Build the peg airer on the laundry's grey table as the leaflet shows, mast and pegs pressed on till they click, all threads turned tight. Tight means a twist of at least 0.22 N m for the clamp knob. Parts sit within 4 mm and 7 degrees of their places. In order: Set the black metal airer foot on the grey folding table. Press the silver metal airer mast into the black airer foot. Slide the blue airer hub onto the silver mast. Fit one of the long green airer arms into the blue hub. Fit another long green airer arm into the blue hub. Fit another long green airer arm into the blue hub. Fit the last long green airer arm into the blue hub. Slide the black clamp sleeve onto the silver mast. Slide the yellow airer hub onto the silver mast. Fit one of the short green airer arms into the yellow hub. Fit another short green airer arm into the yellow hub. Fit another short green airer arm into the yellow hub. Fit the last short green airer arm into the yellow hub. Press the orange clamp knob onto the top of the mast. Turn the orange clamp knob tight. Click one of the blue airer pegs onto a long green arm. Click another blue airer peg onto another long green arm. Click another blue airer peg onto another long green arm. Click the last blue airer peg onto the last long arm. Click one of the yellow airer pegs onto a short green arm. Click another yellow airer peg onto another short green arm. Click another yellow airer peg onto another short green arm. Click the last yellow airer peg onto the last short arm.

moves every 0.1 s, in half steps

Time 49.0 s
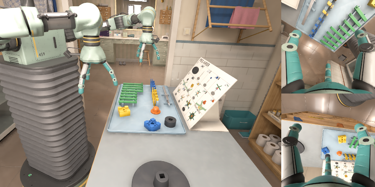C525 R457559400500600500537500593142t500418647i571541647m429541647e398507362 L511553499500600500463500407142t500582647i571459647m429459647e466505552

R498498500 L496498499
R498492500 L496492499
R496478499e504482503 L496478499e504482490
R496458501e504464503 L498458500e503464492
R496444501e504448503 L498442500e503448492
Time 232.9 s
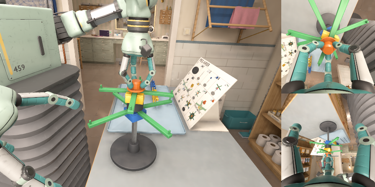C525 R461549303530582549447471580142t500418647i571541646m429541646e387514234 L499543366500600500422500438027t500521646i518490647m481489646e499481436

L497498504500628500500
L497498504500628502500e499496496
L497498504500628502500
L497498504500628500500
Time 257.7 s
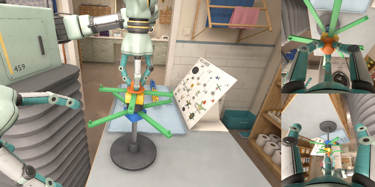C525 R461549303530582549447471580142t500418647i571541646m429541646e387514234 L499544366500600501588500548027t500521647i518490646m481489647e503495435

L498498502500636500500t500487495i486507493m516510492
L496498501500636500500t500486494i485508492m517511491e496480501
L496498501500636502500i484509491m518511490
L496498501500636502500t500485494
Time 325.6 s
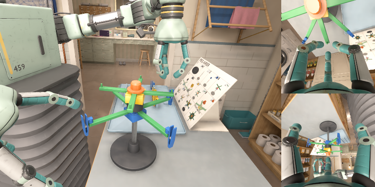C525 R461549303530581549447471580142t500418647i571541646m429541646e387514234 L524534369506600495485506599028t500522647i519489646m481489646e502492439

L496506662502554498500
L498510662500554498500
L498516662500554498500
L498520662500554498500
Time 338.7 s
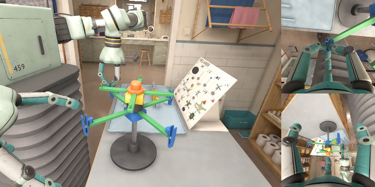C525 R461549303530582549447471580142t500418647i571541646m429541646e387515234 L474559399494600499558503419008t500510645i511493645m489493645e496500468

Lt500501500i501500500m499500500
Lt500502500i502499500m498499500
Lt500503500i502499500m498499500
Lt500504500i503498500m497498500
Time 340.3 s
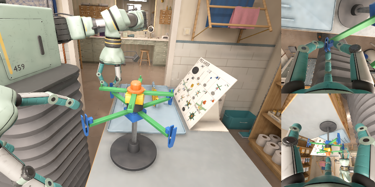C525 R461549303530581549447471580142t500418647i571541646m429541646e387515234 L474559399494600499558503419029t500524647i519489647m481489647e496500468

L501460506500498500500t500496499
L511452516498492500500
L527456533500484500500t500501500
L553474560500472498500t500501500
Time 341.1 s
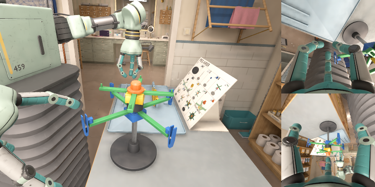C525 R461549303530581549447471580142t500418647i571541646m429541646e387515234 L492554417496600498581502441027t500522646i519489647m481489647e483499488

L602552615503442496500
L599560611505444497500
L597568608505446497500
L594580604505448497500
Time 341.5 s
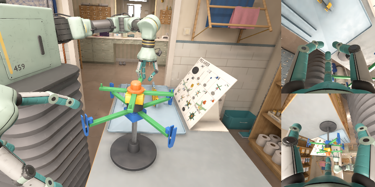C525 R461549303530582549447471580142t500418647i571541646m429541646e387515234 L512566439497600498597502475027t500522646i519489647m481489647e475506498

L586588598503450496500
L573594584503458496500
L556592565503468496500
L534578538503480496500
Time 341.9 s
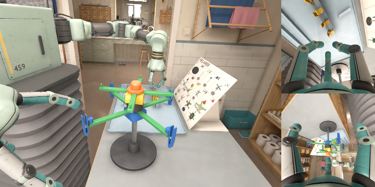C525 R461549303530582549447471580142t500418647i571541646m429541646e387515234 L524582453498600499600501499027t500522646i519489647m481489647e473513500

L517560519
L505534505
L500514500500498498500
hold
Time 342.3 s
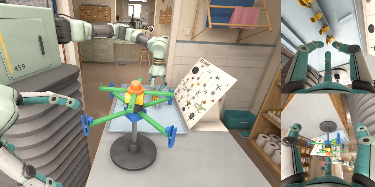C525 R461549303530582549447471580142t500418647i571541646m429541646e387515234 L526588454499600500600501502027t500522646i519489647m481489647e473516499

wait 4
L496498499
hold
hold
hold
L498508500
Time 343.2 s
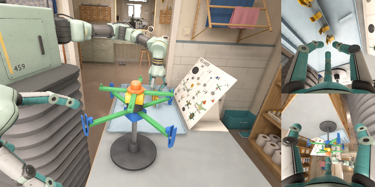C525 R461549303530582549447471580142t500418647i571541646m429541646e387515234 L526588454500600500600500503027t500522646i519489647m481489647e473516499

L498518500
L498528500
L498532500
L498532500e507508493
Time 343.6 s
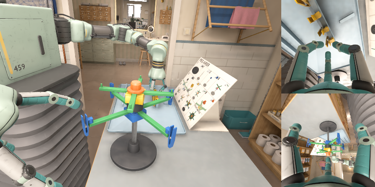C525 R461549303530582549447471580142t500418647i571541646m429541646e387515234 L526592454500600500600500503027t500522646i519489647m481489647e474518499

L498526500
L498514500500500498500
hold
hold
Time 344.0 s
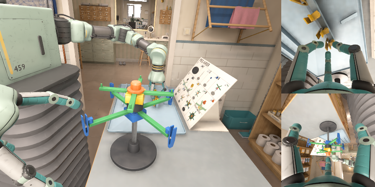C525 R461549303530582549447471580142t500418647i571541646m429541646e387515234 L526596454500600500600500503027t500522646i519489647m481489647e474519498

Lt500496500i496502500m504502500
Li495503500m504503500
Lt500495500m504503500
Lt500495500i495503500m505503500
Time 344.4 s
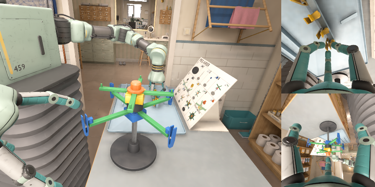C525 R461549303530582549447471580142t500418647i571541646m429541646e387515234 L526596454500600500600500503021t500518646i516491647m484491647e474519499

L498498500t500496500i495503500m505503500
Lt500495500i495503500m505503500
Lt500495500i499500499m501500499
Lt500497499i495503497m505503497
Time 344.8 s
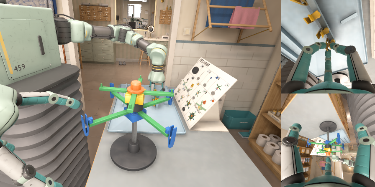C525 R461549303530582549447471580142t500418647i571541646m429541646e387515234 L526596454500600500600500503012t500514647i512493648m487493648e474519499

Lt500493496i488507493m512506493
Lt500489493i482511489m518510489
hold
Li483509490
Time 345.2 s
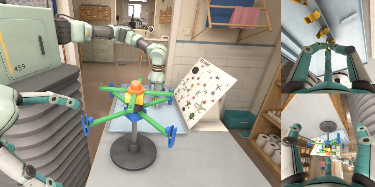C525 R461549303530582549447471580142t500418647i571541646m429541646e387515234 L526596454500600500600500503009t500512646i511494646m489494646e474519498

Li483508490
hold
hold
L498474500
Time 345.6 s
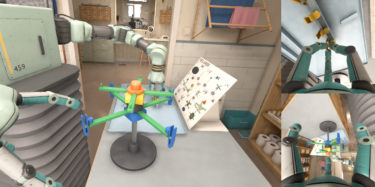C525 R461549303530582549447471580142t500418647i571541646m429541646e387515234 L526596454500600500600500503009t500512646i511494646m489494646e474519498

L498448500
L495408495
L490380488
L477360470500502500500
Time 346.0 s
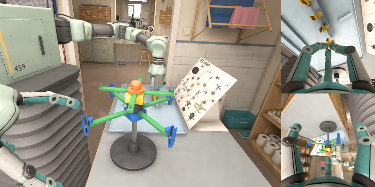C525 R461549303530582549447471580142t500418647i571541646m429541646e387515234 L525584453501600500600499503009t500512646i511494646m489494646e473514500

L464356451
L449364432500504502500
L439372416502506502500
L431384405502506502500
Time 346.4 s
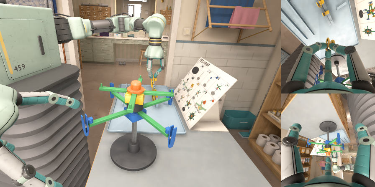C525 R461549303530582549447471580142t500418647i571541646m429541646e387515234 L518560442501600500600499501009t500512646i511494646m489494646e474505498

L426392398502506500500
L423404393500506500500e542442442
L420410389500508500500
L416418386500508502500
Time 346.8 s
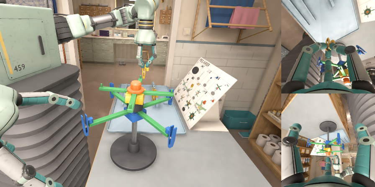C525 R461549303530582549447471580142t500418647i571541646m429541646e388515234 L507544427501600500600499497009t500512646i511494646m489494646e481495489

L415424382500508502500
L413432379500508502500
L412440375500508502500i482507490m517507491
L408450374500508502500
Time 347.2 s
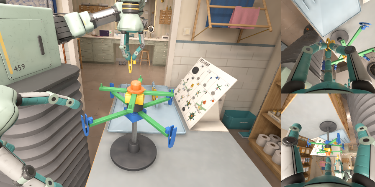C525 R461549303530582549447471580142t500418647i571541646m429541646e387515234 L492531406501600501600499492009t500512646i511494646m489494646e490485471

L407462372500508502500
L407478372500508500500
L410498377500508500500
L423526395
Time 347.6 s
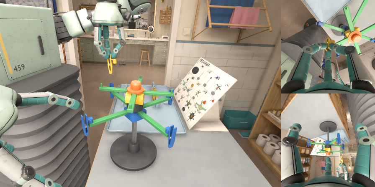C525 R461549303530582549447471580142t500418647i571541646m429541646e387515234 L474526381501600502599499487009t500512645i511493646m488494646e497480444

L441550421498504502500
L463558455
L481552480498502502500
L492532497
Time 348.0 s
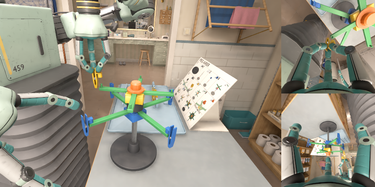C525 R461549303530581549447471580142t500418647i571541646m429541646e388515234 L466535369501600502599500485009t500512645i511493646m488494646e500485429

hold
hold
Lm518507490
hold
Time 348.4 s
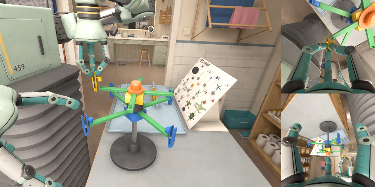C525 R461549303530582549447471580142t500418647i571541646m429541646e388515234 L466537369500600501599500485009t500512645i511493646m488494646e501487429

hold
L499498504
L501498506
L501500508
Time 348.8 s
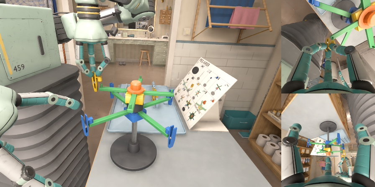C525 R461549303530582549447471580142t500418647i571541646m429541646e388515234 L466537369500600501599500485009t500512645i511493646m489493646e501487429

hold
hold
hold
hold
L502502502501494504500
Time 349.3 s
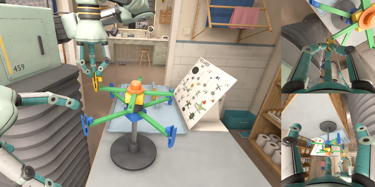C525 R461549303530581549447471580142t500418647i571541646m429541646e388515234 L466537370500600501599500485009t500512645i511493646m489493646e501487429

L506506501501490508500
L506510501
L502510502
L500510502
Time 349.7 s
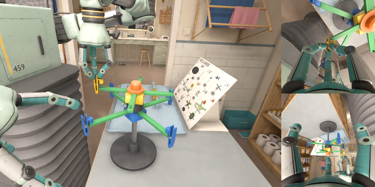C525 R461549303530582549447471580142t500418647i571541646m429541646e388515234 L467539370497600502599504489009t500512645i511493646m489493646e501490430

L498510502t500491495i482507489
L498508502500500500500
hold
hold
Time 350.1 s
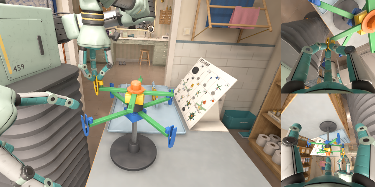C525 R461549303530581549447471580142t500418647i571541646m429541646e388515234 L467540370497600502599504489009t500511645i511493646m489493646e502491430

hold
L502506502501500506500t500490495i479509487m522509487
L504512503502500513500t500485491i473512481m527512481
L504518503502500514500m528513480
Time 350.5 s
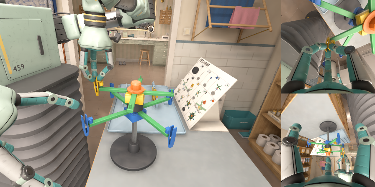C525 R461549303530581549447471580142t500418647i571541646m429541646e388515234 L467541370492600503599508489008t500510644i511493646m489493646e502492430

L506520503502500514500i472513480
L506516503500500512500t500487493
L506514503500500512500i473514481
L506510503501500508500i473514480
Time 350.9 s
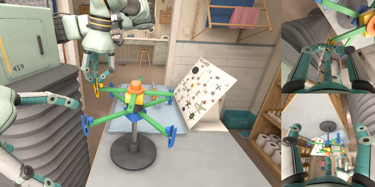C525 R461549303530581549447471580142t500418647i571541646m429541646e388515234 L468543370485599503598515489008t500509643i511492646m489492646e503496432

L504508503
L497496504499500492500
L493488503499500482500
L493488503499500482500
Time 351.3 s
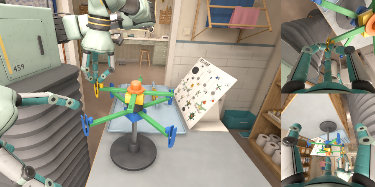C525 R461549303530582549447471580142t500418647i571541646m429541646e388515234 L468542370490599503599511489008t500510644i511493646m489493646e503495432

Li472514479m529513479
L495494503
hold
hold
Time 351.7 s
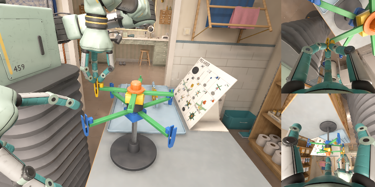C525 R461549303530582549447471580142t500418647i571541646m429541646e388515234 L468542370492600503599508489008t500510645i511493646m489493646e502493431

L497500508500508500500
L498502512500516500500
L498502512
hold
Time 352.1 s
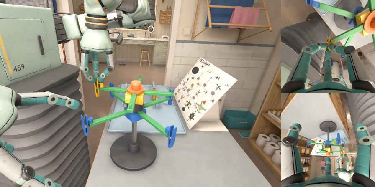C525 R461549303530581549447471580142t500418647i571541646m429541646e387515234 L468542371493600503598508483008t500510645i511493646m489493646e502493431

hold
Li471512479
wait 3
L498500502
L496500501
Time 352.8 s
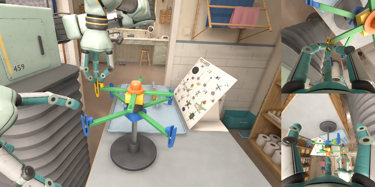C525 R461549303530581549447471580142t500418647i571541646m429541646e388515234 L468543371493600503598508482008t500510645i511493646m489493646e502493432

hold
hold
Lt500487493
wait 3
Lt500491495i477510485m523510485
Lt500497498i491503496m509503496
Lt500501500i501500500m499500500
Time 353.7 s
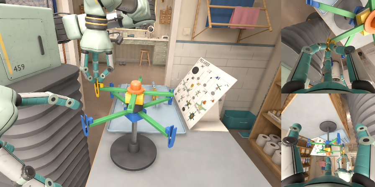C525 R461549303530581549447471580142t500418647i571541646m429541646e387515234 L468543371493600503598508482009t500511645i511493646m489493646e502493431

Lt500502500i502499500m498499500
Lt500503500i502498500m498498500
Lt500504500i503498500m497498500
Lt500509501i506496500m494496500
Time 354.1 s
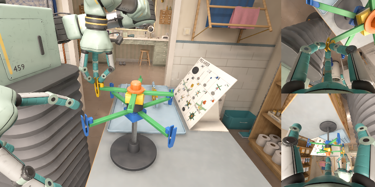C525 R461549303530582549447471580142t500418647i571541646m429541646e387515234 L468543371493600503598508482016t500513644i514491647m486491647e502493431

Lt500511502m495497500
Lt500512503i504498500
Lt500511503
Lt500510503
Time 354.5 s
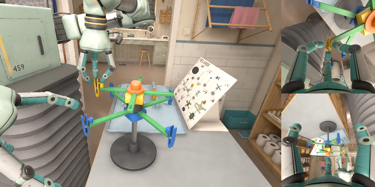C525 R461549303530581549447471580142t500418647i571541646m429541646e388515234 L467542371493600503598508482027t500521645i519489647m481489647e502493431

Lt500509503
hold
Lt500502502
hold
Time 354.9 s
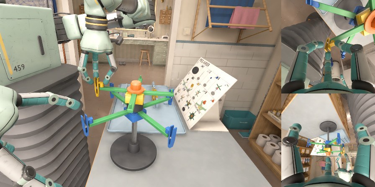C525 R461549303530582549447471580142t500418647i571541646m429541646e388515234 L468543371493600503598508483032t500529648i519489647m481489647e502493431

Lt500495499
Lt500494498
Lt500493498
L500486502t500493498
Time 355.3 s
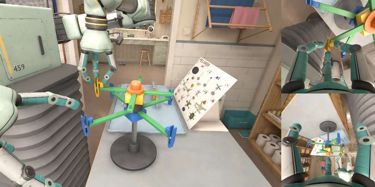C525 R461549303530581549447471580142t500418647i571541646m429541646e387515234 L468543371493600503598508483031t500526648i519489647m481489647e502493431

L500464502
L506448513t500495498
L515444531t500499500
L534456563498498500500t500502501
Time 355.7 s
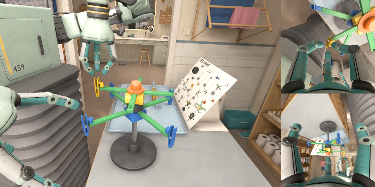C525 R461549303530581549447471580142t500418647i571541646m429541646e387515234 L469536372493600503598508482027t500520646i519489647m481489647e501488434

L554474601498494498500
L569496630498492498500
L574514645499492496500
L574526647499494496500
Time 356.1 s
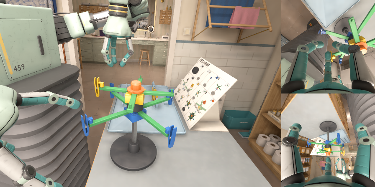C525 R461549303530582549447471580142t500418647i571541646m429541646e388515234 L482535395494600501599506487028t500522647i519489647m481489647e496487458

L572534645501494496500
L573540643501492496500
L573546643501492496500
L573552643501492496500
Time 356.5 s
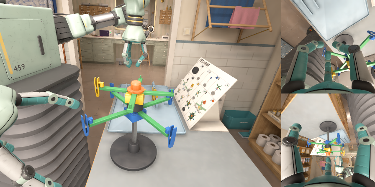C525 R461549303530581549447471580142t500418647i571541646m429541646e387515234 L495542419496600501600504491028t500522647i519489647m481489647e485493484

L571556640501492496500
L571562638501492496500
L570566636501494496500
L568574634501494496500
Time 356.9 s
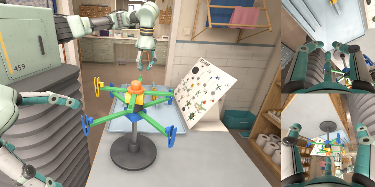C525 R461549303530582549447471580142t500418647i571541646m429541646e387515234 L507552440497600500600503495028t500522647i519489647m481489647e472501500

L566578631501494494500
L564588625501494494500
L561598618501494496500
L553604603501494496500
